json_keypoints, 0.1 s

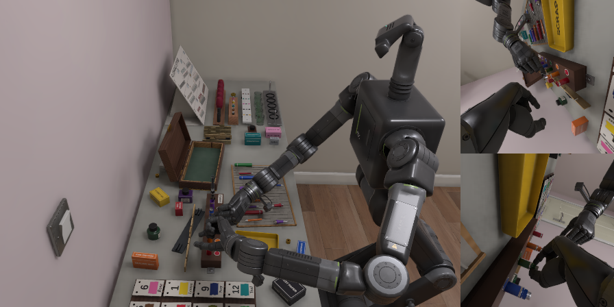R 552 132 76, 92 2 -38, -1 100 2, 3, tips 16 34 125, 16 58 126, 7 45 63, -10 43 56, -22 42 51. L 578 280 141, 89 -23 -40, 26 97 2, 12, tips 15 -28 124, 15 -66 125, 6 -44 74, -10 -40 66, -21 -39 59. Base. Camera 493 1087 980, 0 -83 -56, -100 -2 2
{"right": {"points": [441.2, 130.5, 121.8, 552.2, 121.0, 75.9, 552.0, 143.9, 76.3], "thumb": [16.1, 33.6, 124.6], "index": [16.1, 58.4, 125.8], "middle": [6.5, 44.7, 62.5], "ring": [-10.0, 43.4, 55.8], "little": [-21.7, 41.7, 51.0]}, "left": {"points": [471.6, 307.6, 189.3, 582.2, 295.7, 141.6, 574.1, 265.2, 141.0], "thumb": [14.7, -28.2, 124.1], "index": [14.9, -65.8, 125.2], "middle": [6.3, -43.6, 74.5], "ring": [-10.0, -40.3, 66.3], "little": [-20.9, -39.2, 59.2]}, "base": [0.0, 0.0, 0.000]}

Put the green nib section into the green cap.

{"right": {"points": [441.3, 130.5, 121.8, 552.3, 120.4, 75.9, 552.1, 144.5, 76.3], "thumb": [16.1, 32.1, 124.6], "index": [16.9, 58.8, 125.6], "middle": [6.5, 44.8, 62.4], "ring": [-10.1, 43.7, 55.6], "little": [-20.9, 40.8, 51.6]}, "left": {"points": [471.7, 307.5, 189.3, 582.3, 295.4, 141.5, 574.3, 265.2, 141.0], "thumb": [14.5, -28.0, 124.1], "index": [14.6, -65.5, 125.1], "middle": [6.2, -43.8, 74.7], "ring": [-10.0, -40.3, 66.4], "little": [-21.4, -39.1, 58.7]}, "base": [-0.1, 0.0, 0.000]}
